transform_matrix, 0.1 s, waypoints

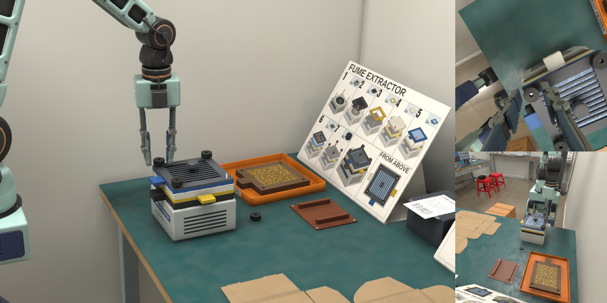R 425 113 156, 0 0 -100, 98 -20 0, 35. Base. Camera -48 -1367 806, 37 85 -38, 92 -39 1
matrix: 0.199 0.980 0.000 0.425 0.980 -0.199 0.002 0.113 0.002 0.000 -1.000 0.156; gripper: 0.035
base: 0.000 0.000 0.000

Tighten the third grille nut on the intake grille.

matrix: -0.075 0.997 -0.002 0.425 0.997 0.075 0.004 0.112 0.005 -0.002 -1.000 0.156
base: -0.001 -0.001 0.000
